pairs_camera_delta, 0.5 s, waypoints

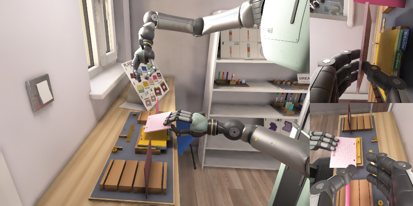R -53 -117 818, -6 92 -38, -100 -3 7, 16, tips 0 -18 144, 23 16 146, 0 16 146, -23 16 146. L 56 78 732, -95 -7 29, 6 92 39, 0, tips 0 8 143, 23 -8 146, 0 -7 146, -23 -7 146. Base. Camera 455, 0 -92 -38

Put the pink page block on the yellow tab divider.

R: position x=+0 y=+0 z=-1 rotation rx=+0.1 ry=+0.0 rz=+0.0 grip=+1 thumb thumb_x=+0 thumb_y=+0 thumb_z=+0 index index_x=+0 index_y=+1 index_z=+0 ring ring_x=+0 ring_y=+1 ring_z=+0 | L: position x=+1 y=+3 z=+1 rotation rx=-0.2 ry=-1.1 rz=+0.8 grip=+1 thumb thumb_x=+0 thumb_y=-26 thumb_z=-16 index index_x=+0 index_y=+15 index_z=-7 middle middle_x=+0 middle_y=+16 middle_z=-8 ring ring_x=+0 ring_y=+17 ring_z=-8 | base forward=+0 left=+0 turn_left=+0.0
